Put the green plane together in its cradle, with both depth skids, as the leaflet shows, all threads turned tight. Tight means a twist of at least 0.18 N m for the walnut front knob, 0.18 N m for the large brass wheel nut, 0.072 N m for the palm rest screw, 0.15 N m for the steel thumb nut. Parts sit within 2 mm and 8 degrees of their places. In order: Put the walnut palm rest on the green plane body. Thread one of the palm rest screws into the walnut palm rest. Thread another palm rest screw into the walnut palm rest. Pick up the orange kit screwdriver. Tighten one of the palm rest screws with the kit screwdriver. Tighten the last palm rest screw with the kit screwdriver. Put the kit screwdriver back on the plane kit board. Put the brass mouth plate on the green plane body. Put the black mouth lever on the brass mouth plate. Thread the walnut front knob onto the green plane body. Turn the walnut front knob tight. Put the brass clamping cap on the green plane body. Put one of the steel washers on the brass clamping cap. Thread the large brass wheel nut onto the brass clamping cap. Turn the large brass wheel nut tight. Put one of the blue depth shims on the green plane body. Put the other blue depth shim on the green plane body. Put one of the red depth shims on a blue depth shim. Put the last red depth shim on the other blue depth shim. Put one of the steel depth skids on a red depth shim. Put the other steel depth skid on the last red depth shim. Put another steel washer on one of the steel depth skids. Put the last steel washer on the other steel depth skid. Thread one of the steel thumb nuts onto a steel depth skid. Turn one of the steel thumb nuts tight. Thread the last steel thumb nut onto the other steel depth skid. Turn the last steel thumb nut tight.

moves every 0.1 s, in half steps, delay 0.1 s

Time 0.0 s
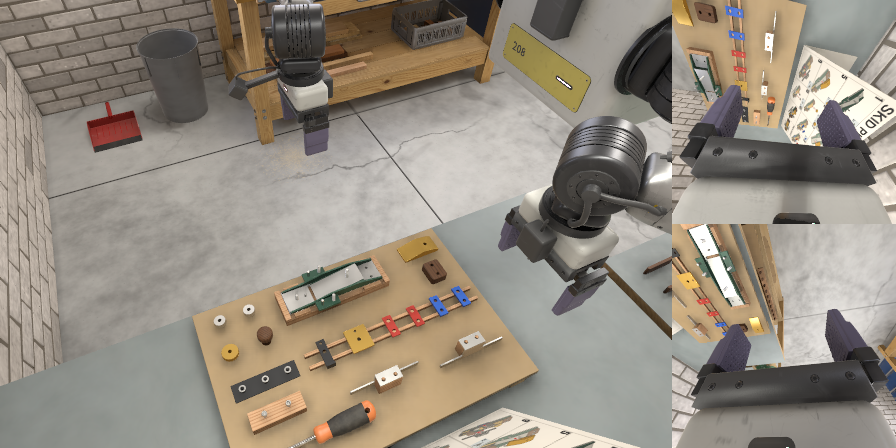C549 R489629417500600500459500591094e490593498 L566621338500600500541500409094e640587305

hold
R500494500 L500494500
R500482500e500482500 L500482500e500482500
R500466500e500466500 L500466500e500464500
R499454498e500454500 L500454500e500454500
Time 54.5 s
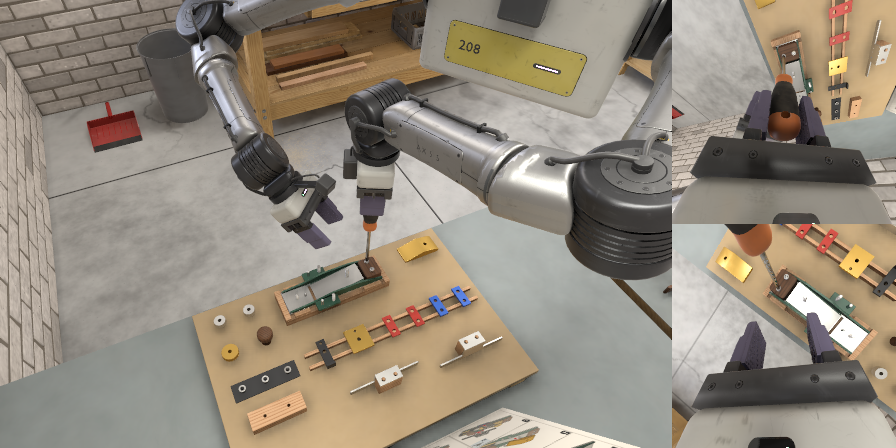C549 R500666392563574477465501406052e442612476 L517642387500600501473501404032e570578327

L502504500500616500500
L502504500500616500500e494486506
L500504500500616500500
L500504500500616500500
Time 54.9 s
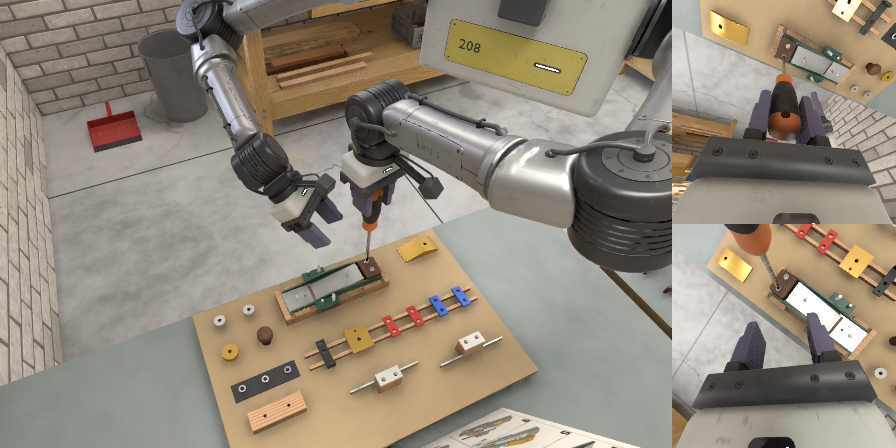C549 R500666392563574477465501406052e442611476 L517642387500600501409501458032e569575327

L500504500498616500500
L502504500498616500500
L500504500500614500500e494488502
L500504500500614500500
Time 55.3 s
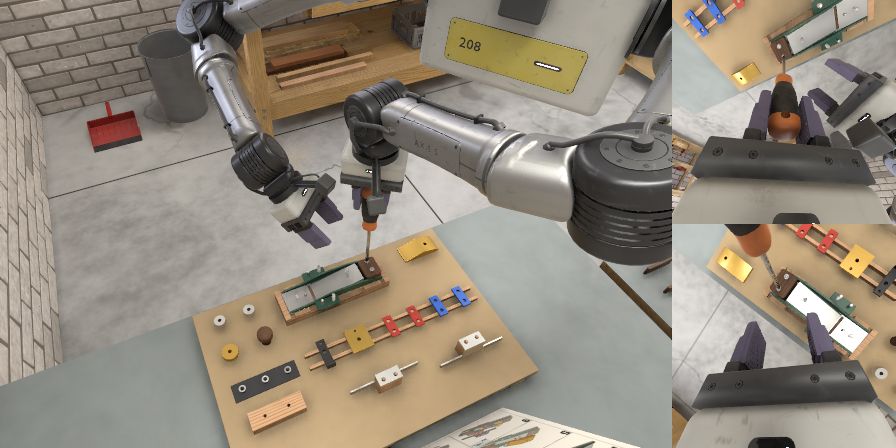C549 R500666392563574477465501406052e442611476 L517642387501600501414500552032e569573328

L502504500498616502500
L502504500498616502500
L500504498500616500500
L500504498500614500500e498490502
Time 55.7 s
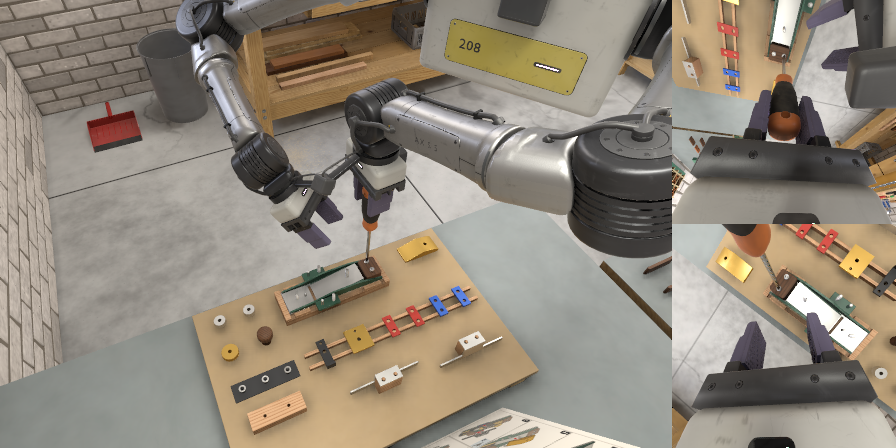C549 R500666392563574477465501406052e442611476 L517642387501600501484500599032e568572328

L500504500498614502500
L502504500498616502500
L500504500500608500500
L500504498500566500500
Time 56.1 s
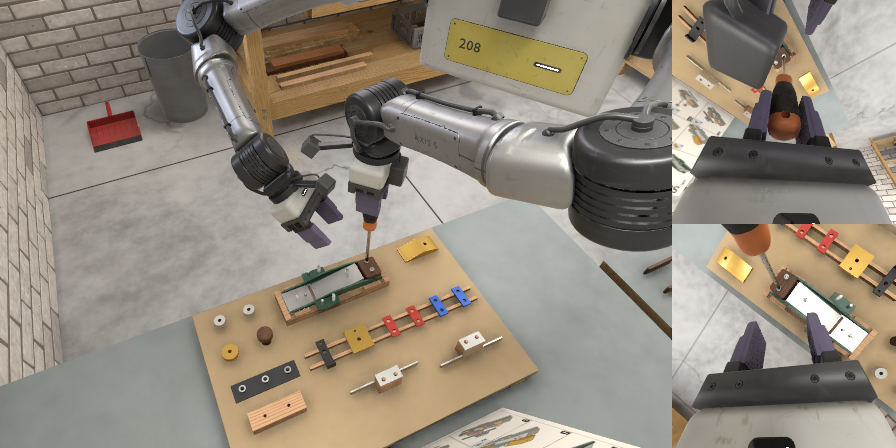C549 R500666392563574477465501406052e442611476 L517642387501600500559500580032e568570328

L500504500500524502500
hold
hold
L500498500
L500492500500490500500
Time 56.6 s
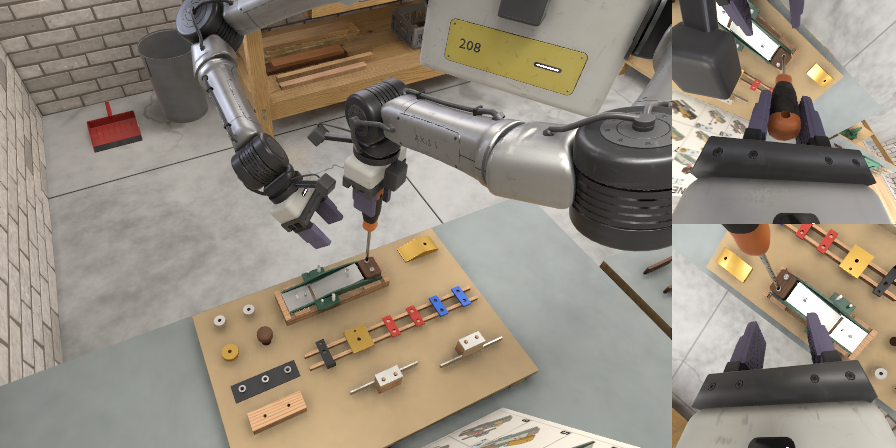C549 R500666392563574477465501406052e442611476 L517642387500600500563500577032e568570328

L498492500500452500500e500490500
L498496498500410500500e500494500
L500498500500390500500
L500500500500386500500
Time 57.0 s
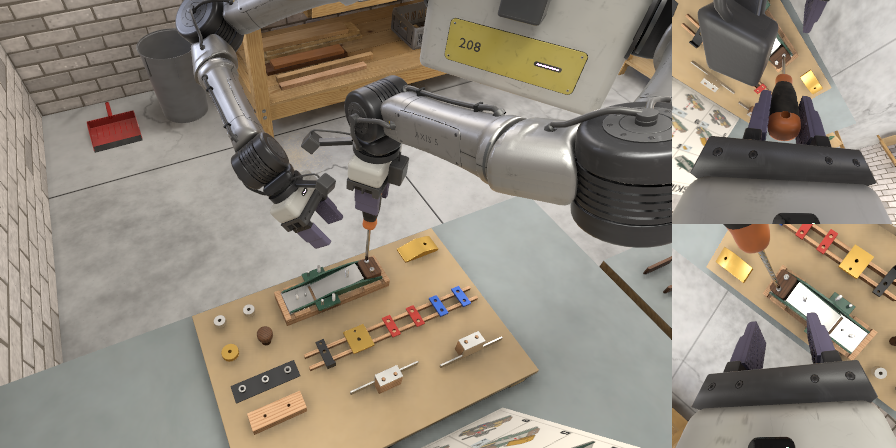C549 R500666392563574477465501406052e442611476 L517641387500600500523500597032e568569328

L500500500498386500500
L500498498498386500500e502502498
L500498500500386500500
L500500500500386500500
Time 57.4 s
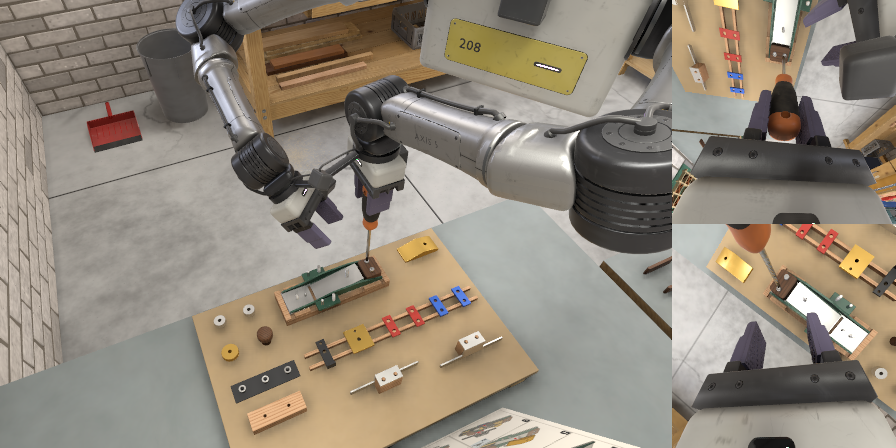C549 R500667392563574477465501407052e442612476 L517641387500600500441500581031e568571328

L500500500500386500500e500502500
L500500498500388500500
L500500498500386500500
L500500500500386500500
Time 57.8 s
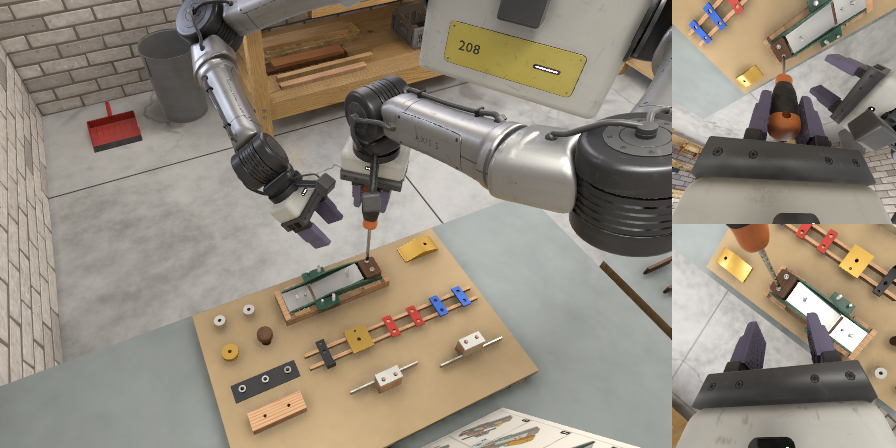C549 R500666392563574477465501406052e442612476 L517641387500600500400500498031e569572327

L500500500500386500500e502506498
L500500500500386500500
L500500500500386500500
L500500500500386500500e502506498
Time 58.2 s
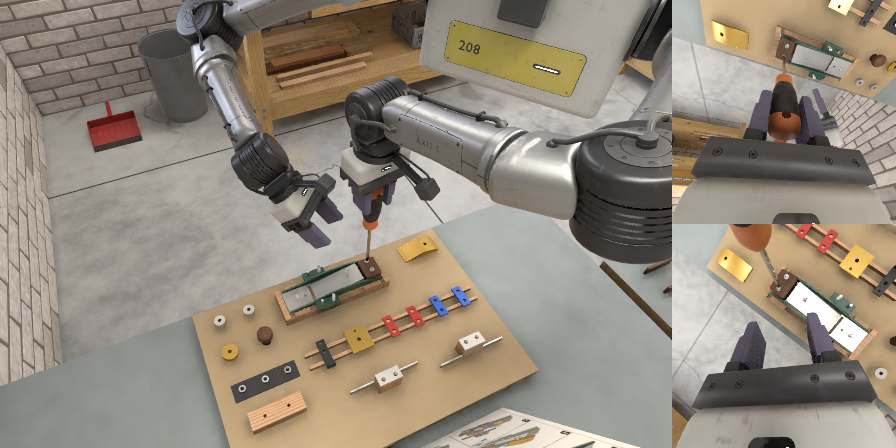C549 R500666392563574477465501406052e442612476 L517641387500600500428500430031e569574327

L500500500500386500500
L502500500500386500500
L502500502500388500500
L500500502500386500500e500506500
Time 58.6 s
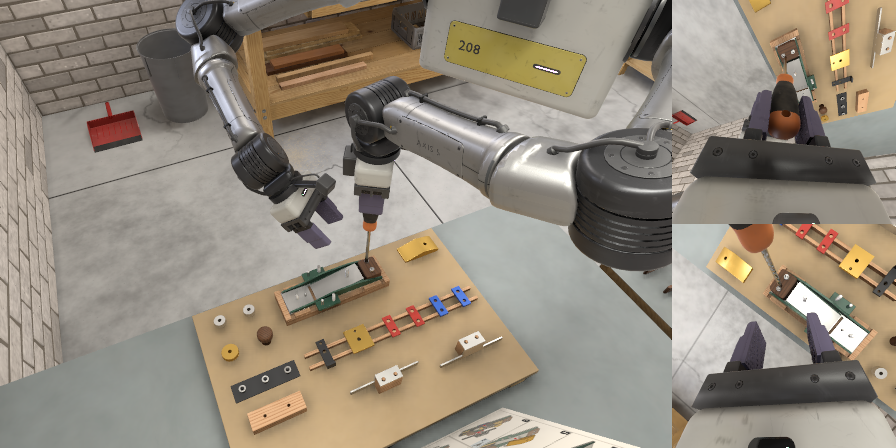C549 R500666392563574477465501406052e442612476 L518641387500600500505500400031e570576327

L500500502500386500500
L500500500500394500500
L500506500500434500500
R500500500 L500512498500484500500
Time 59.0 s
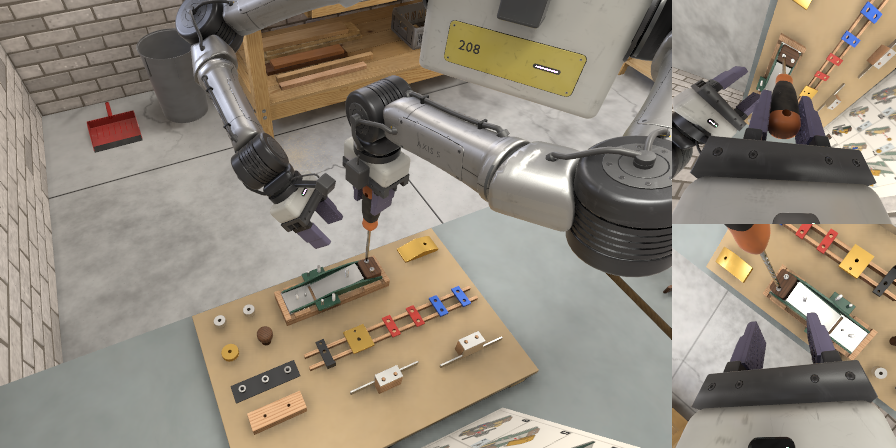C549 R500666392563574477465501406052e442612476 L518641387500600501576500435031e570578327

L500510498498544502500
L500508498498590502500
L500508498498610502500e498486500
L498508498498616502500e498484500
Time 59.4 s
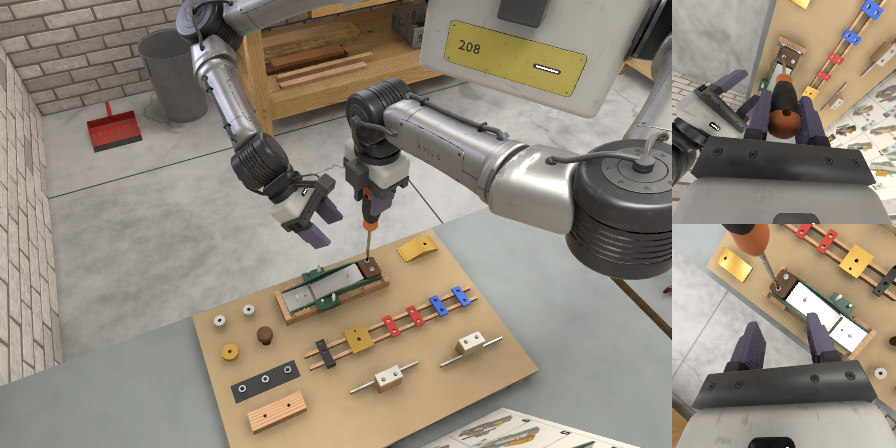C549 R500666392563574477465501406052e442612476 L518641387500600501543501410031e570577327

L498508498498618502500e496486502
L498508500500618502500e496490504
L498508500500616502500e496490502
L500508500500616502500
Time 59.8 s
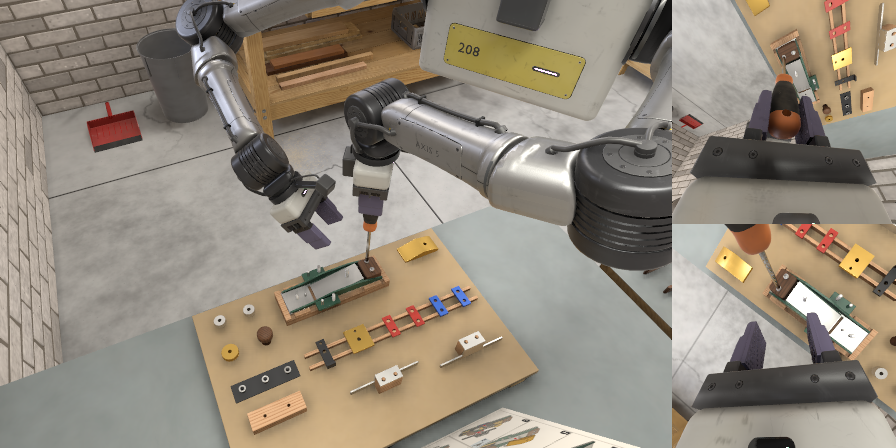C549 R500666392563574477465501406052e442611476 L518641387501600501450501413031e569574327

L500508500500616502500
L500508502500616502500
L500508502500618502500e494492506
L500508502500618502500e496492504
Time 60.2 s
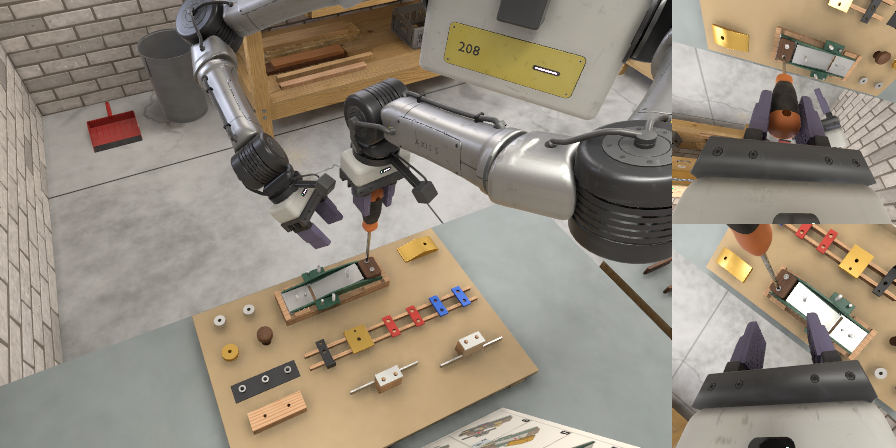C549 R500666392563574477465501406052e442612476 L517641387501600500402501481031e568572328

L500508500502616502500e500494500
L500508500502616500500
L500508502500616500500
L502508502500618500500
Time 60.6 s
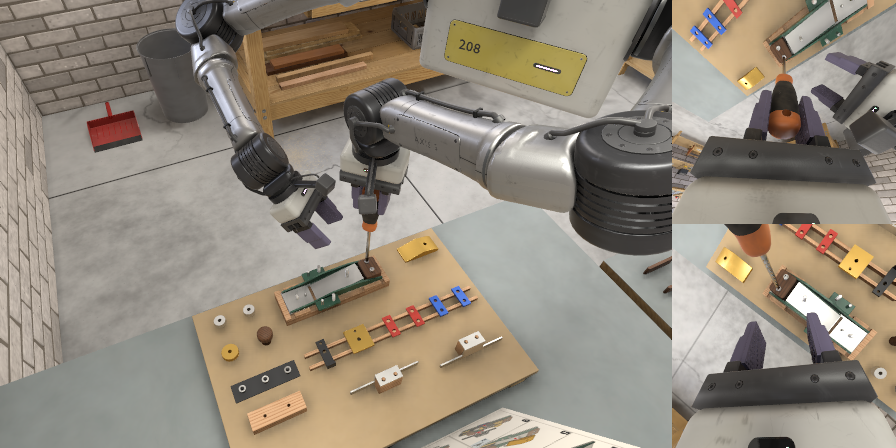C549 R500666392563574477465501406052e442611476 L517641387501600500422501562031e568570328

L502508502500616500500
L502508500500616500500e498494502
L502508500500618500500e498490502
L502508500500618500500e500494500
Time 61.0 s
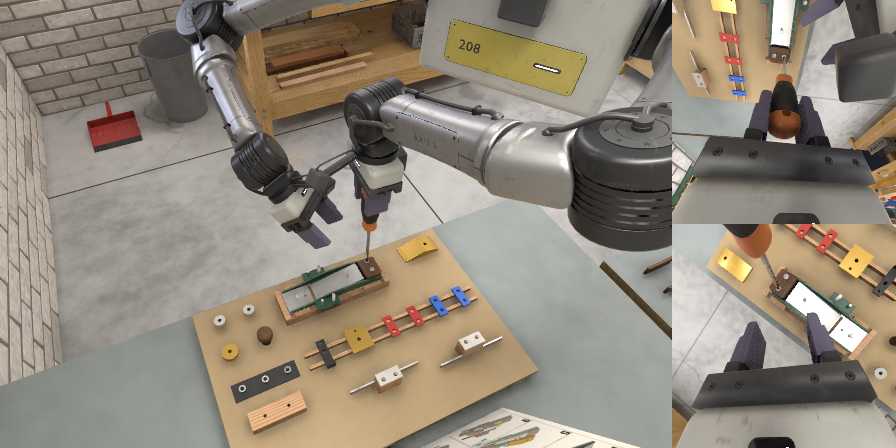C549 R500666392563574477465501406052e442611476 L517641387500600500485500599031e568569329

L504508500500616500500e498494502
L504508500498610500500e498498502
L502508500498570500500e496500504
hold
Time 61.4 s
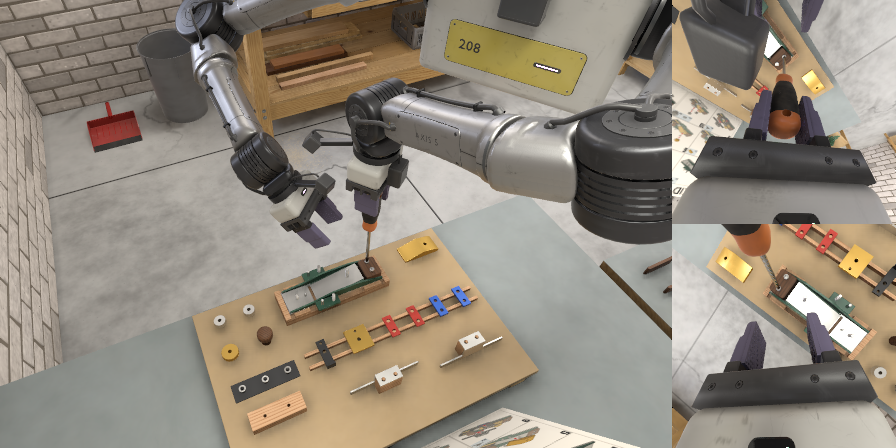C549 R500666392563574477465501406052e442612476 L517641387499600500562500578031e568568329

hold
hold
L502498500
L502492500498498500500
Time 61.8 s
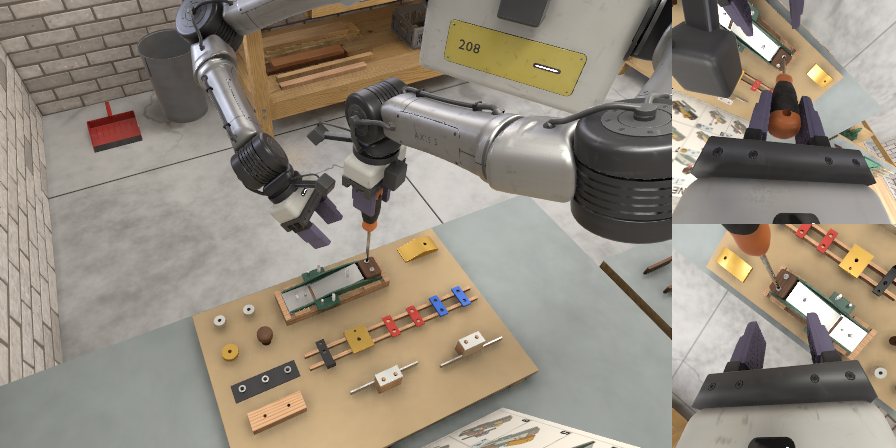C549 R500666392563574477465501406052e442611476 L517641387499600500563501577031e568568329

L500490498498484498500
L500494500500462498500
L500496500500430500500
L500498500500402500500
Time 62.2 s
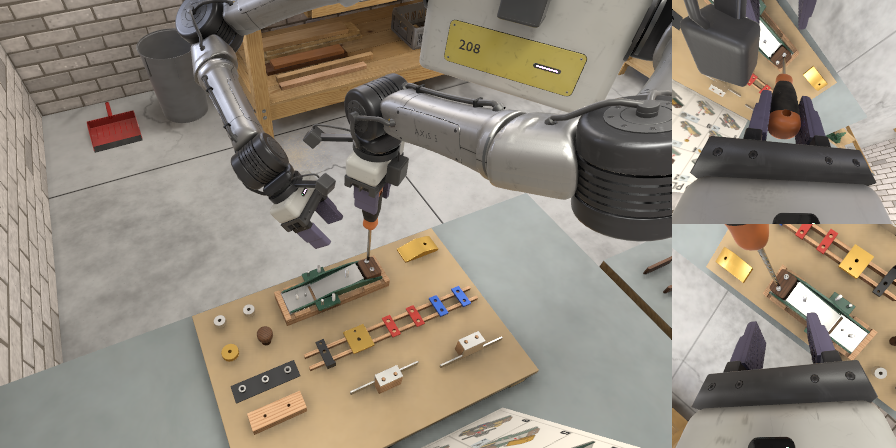C549 R500666392563574477465501406052e442611476 L517640387500600499529500596031e568567329

L500498500500390500500e502498498
L500498500500388500500
L500496500500388500500
L500496500500388500500
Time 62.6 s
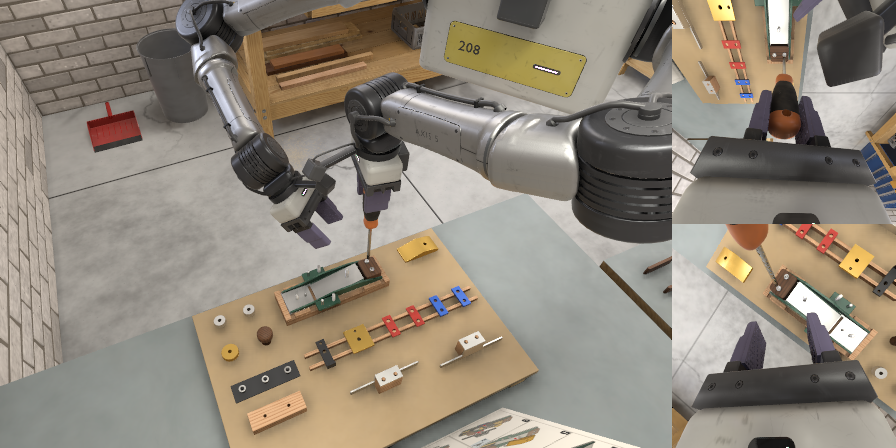C549 R500666392563574477465501406052e442612476 L517639387501600500448500585031e568568328

L500498500500388500500e500498500
L500498500500388500500
L500498500500390500500
L502500500500388500500
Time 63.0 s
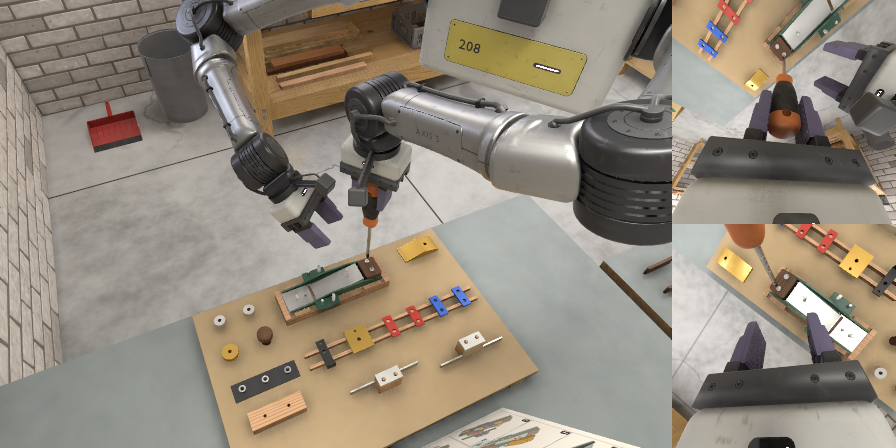C549 R500666392563574477465501406052e442611476 L517639387500600500404500528031e568568328

L502500500500388500500e502502498
L500502500500388500500
L500502498500388500500
L500504498500388500500e502506498
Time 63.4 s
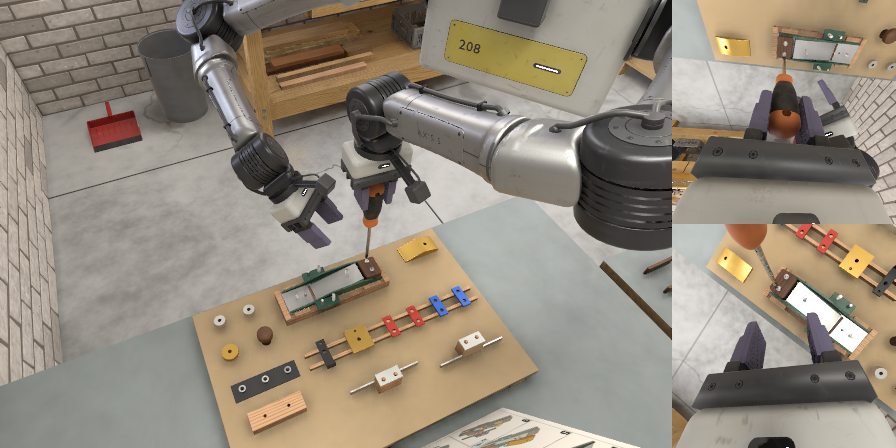C549 R500666392563574477465501406052e442611476 L518639387500600501421500438031e569569328

L500504500500388500500
L500502500500388500500
L500500500500390500500e500504500
L500502500500388500500
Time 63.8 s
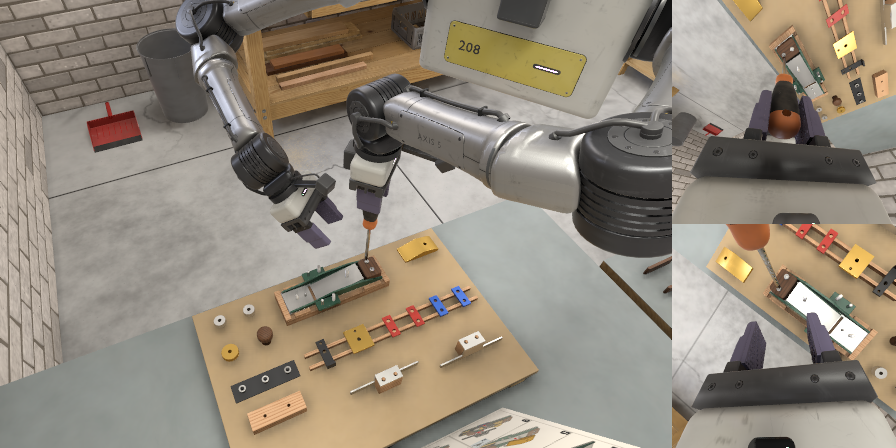C549 R500666392563574477465501406052e442612476 L518640387500600500483500401031e569571327

L500502500500388500500
L500502500500388502500e500506500
L500500500500388502500
L500500500500392500500
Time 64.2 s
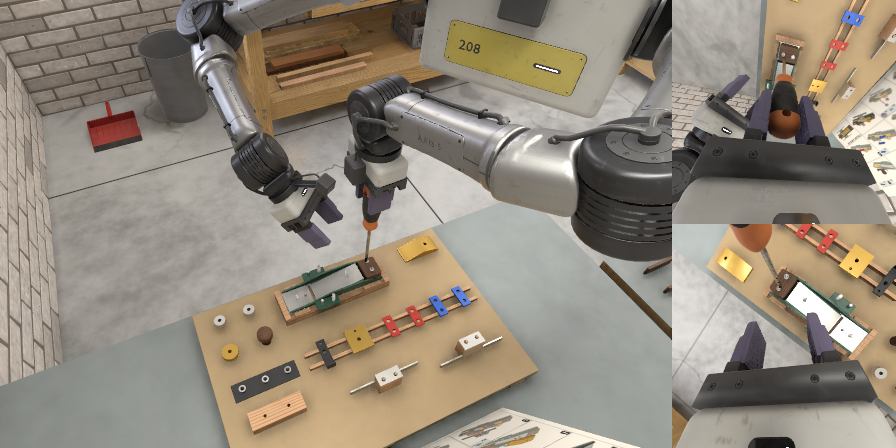C549 R500666392563574477465501406052e442611476 L518640387499600499570500428031e569572327

L500502500500416500500
L500500500500444500500
L502500500500472500500e498496500
hold
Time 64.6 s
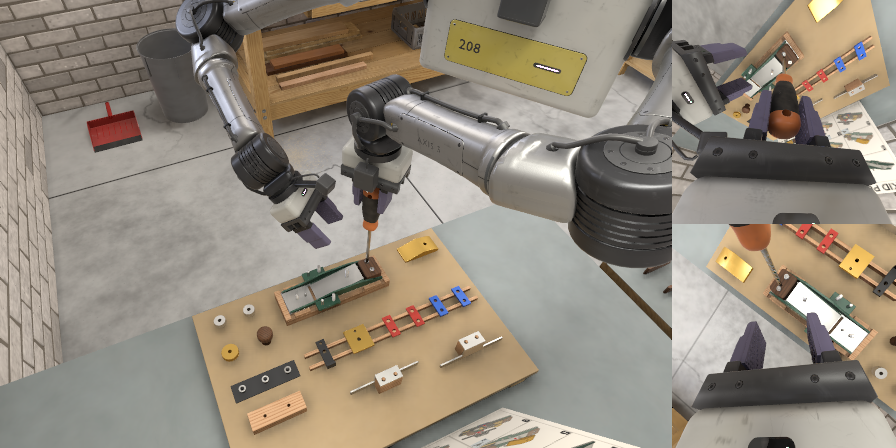C549 R500666392563574477465501406052e442611476 L518640387500600499590500457031e569574327

hold
hold
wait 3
L498506502502500498500
L496510502504506498500
